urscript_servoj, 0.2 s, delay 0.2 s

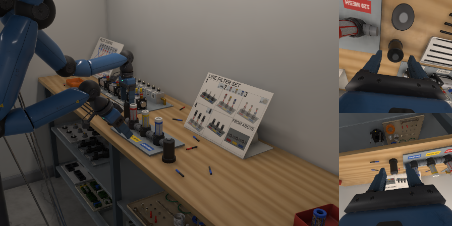R joints 1 -34 139 1 -71 -1, 353 -219 166, 57 0 -82, 0 100 0, 53. L joints 3 33 64 0 -97 -3, 626 245 113, 0 0 -100, 0 100 0, 72. Torso joints 818. Base. Camera -237 -1327 711, 55 76 -35, 81 -58 0
servoj([0.0228, -0.5885, 2.4326, 0.0139, -1.2347, -0.0256]) # right
rq_move(112) # right
servoj([0.0536, 0.5729, 1.1113, 0.0012, -1.6870, -0.0578]) # left
rq_move(61) # left
set_torso([0.818])
set_base([0.000, 0.000, 0.0000])

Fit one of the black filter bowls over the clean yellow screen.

servoj([0.0238, -0.5886, 2.4326, 0.0145, -1.2346, -0.0266]) # right
servoj([0.0533, 0.5888, 0.9248, 0.0011, -1.5148, -0.0578]) # left
set_base([0.000, 0.000, -0.0001])
